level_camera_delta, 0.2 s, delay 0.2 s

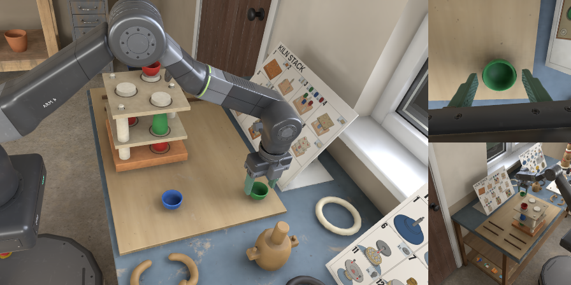R 213 670 594, 0 100 0, 91 0 41, 67. Base. Camera 724, 8 66 75, 99 -13 0

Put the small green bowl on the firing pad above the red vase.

R499516500500500500500 B500500500
